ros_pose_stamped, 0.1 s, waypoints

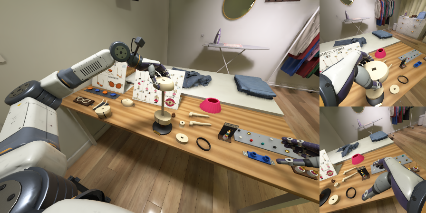R 479 -292 215, 35 74 -57, 91 -43 0, 96, tips 15 -12 123, 21 106 124, 4 106 125, -13 107 122, -28 104 102. L 573 209 336, -3 -59 -81, -98 19 -10, 74, tips 15 -2 125, 21 -90 126, 4 -93 126, -13 -91 121, -28 -89 109. Base. Head 23 39. Camera 128 34 572, 71 31 -63, 40 -92 0
right_pose: {position: {x: 0.4789, y: -0.2921, z: 0.2150}, orientation: {x: -0.748, y: -0.476, z: -0.391, w: 0.247}}
right_gripper: {position: 0.0960}
right_thumb: {thumb_x: 0.0150, thumb_y: -0.0120, thumb_z: 0.1231}
right_index: {index_x: 0.0211, index_y: 0.1056, index_z: 0.1242}
right_middle: {middle_x: 0.0040, middle_y: 0.1063, middle_z: 0.1253}
right_ring: {ring_x: -0.0125, ring_y: 0.1067, ring_z: 0.1216}
right_little: {little_x: -0.0281, little_y: 0.1044, little_z: 0.1022}
left_pose: {position: {x: 0.5729, y: 0.2086, z: 0.3360}, orientation: {x: 0.594, y: -0.743, z: 0.231, w: 0.204}}
left_gripper: {position: 0.0745}
left_thumb: {thumb_x: 0.0145, thumb_y: -0.0023, thumb_z: 0.1248}
left_index: {index_x: 0.0211, index_y: -0.0903, index_z: 0.1258}
left_middle: {middle_x: 0.0039, middle_y: -0.0933, middle_z: 0.1257}
left_ring: {ring_x: -0.0125, ring_y: -0.0908, ring_z: 0.1214}
left_little: {little_x: -0.0280, little_y: -0.0890, little_z: 0.1091}
base: {forward: 0.0000, left: 0.0000, turn_left: 0.000}
head: {pan: 0.409, tilt: 0.688}

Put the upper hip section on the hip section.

right_pose: {position: {x: 0.4788, y: -0.2921, z: 0.2152}, orientation: {x: -0.748, y: -0.476, z: -0.391, w: 0.247}}
left_pose: {position: {x: 0.5732, y: 0.2094, z: 0.2448}, orientation: {x: 0.594, y: -0.743, z: 0.231, w: 0.204}}
left_gripper: {position: 0.0595}
left_thumb: {thumb_x: 0.0148, thumb_y: -0.0313, thumb_z: 0.1229}
left_index: {index_x: 0.0203, index_y: -0.0744, index_z: 0.1258}
left_middle: {middle_x: 0.0037, middle_y: -0.0853, middle_z: 0.1254}
left_ring: {ring_x: -0.0118, ring_y: -0.0857, ring_z: 0.1214}
left_little: {little_x: -0.0279, little_y: -0.0890, little_z: 0.1091}
